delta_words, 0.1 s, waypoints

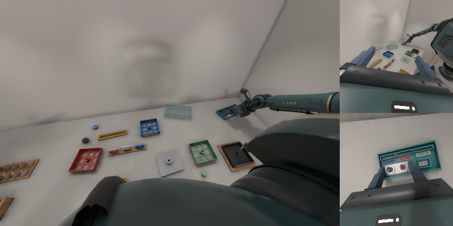R 366 505 510, -23 84 50, 91 0 41, 65. L -422 202 40, 72 7 69, 69 7 -72, 110. Base. Head -25 45. Camera 533, 0 71 71, 100 0 0

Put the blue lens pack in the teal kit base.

R up 10 close 1 L down 1 B500500500 E502500
